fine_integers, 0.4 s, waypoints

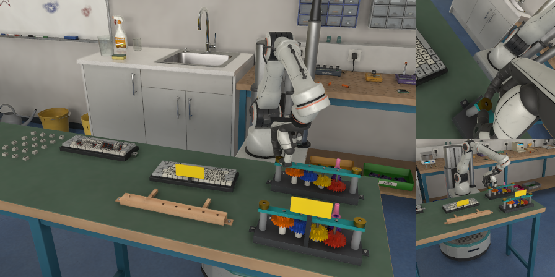R 475 128 942, 0 1 -100, -90 -44 0, 14, tips 24 41 155, 25 88 157, 9 64 89, -14 61 79, -31 59 72. Base. Camera 1560 249 1513, -86 -30 -41, -32 95 0
47485,12786,94235,-26633,16579,49,1421,2391,4068,15458,2499,8818,15688,922,6421,8920,-1411,6107,7905,-3111,5929,7192,0,0,0

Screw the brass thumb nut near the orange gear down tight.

47304,12463,94225,-31052,4217,22,1874,2391,3790,15464,2399,9418,15588,922,6079,10152,-1406,5971,8660,-3128,5800,7838,1,-11,2
